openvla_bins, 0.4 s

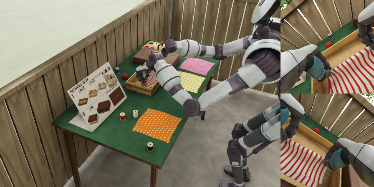R 120 -200 2165, 1 81 58, -89 -26 37, 0, tips 26 55 152, 30 73 153, 10 62 155. L 17 -102 2029, 0 81 58, 89 26 -36, 0, tips 21 -42 152, 30 -57 153, 10 -56 152. Base. Camera 1158, 1 -81 -58

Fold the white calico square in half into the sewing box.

112 136 143 128 128 128 0 128 128 128 128 128 128 128 128 128 112 135 143 128 128 128 0 128 128 128 128 128 128 128 128 128 128 128 128
